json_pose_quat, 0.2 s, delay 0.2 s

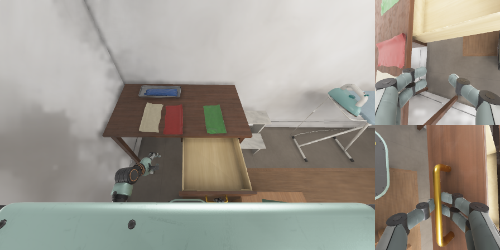R 176 -173 710, 71 28 -64, 67 0 74, 3, tips 0 -10 145, 12 12 146, -12 9 146. L 377 197 884, 55 -31 -78, -82 0 -58, 36, tips 0 27 145, 12 -26 147, -12 -26 147. Base. Head 0 55. Camera 122 24 1623, 57 -1 -82, 0 -100 1
{"right": {"position": [0.176, -0.173, 0.710], "rotation": [0.194, 0.598, 0.681, 0.377], "gripper": 0.003, "thumb": [0.000, -0.010, 0.145], "index": [0.012, 0.012, 0.146], "middle": [-0.012, 0.009, 0.146]}, "left": {"position": [0.377, 0.197, 0.884], "rotation": [0.105, -0.633, 0.698, -0.317], "gripper": 0.036, "thumb": [0.000, 0.027, 0.145], "index": [0.012, -0.026, 0.147], "middle": [-0.012, -0.026, 0.147]}, "base": [0.000, 0.000, 0.000], "head": [0.001, 0.959]}

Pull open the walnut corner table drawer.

{"right": {"rotation": [0.194, 0.598, 0.681, 0.376], "gripper": 0.000, "thumb": [0.000, 0.019, 0.127], "index": [0.012, -0.010, 0.135], "middle": [-0.012, -0.012, 0.135]}, "left": {"position": [0.377, 0.198, 0.884], "rotation": [0.104, -0.634, 0.699, -0.316], "thumb": [0.000, 0.027, 0.146]}, "head": [0.002, 0.959]}
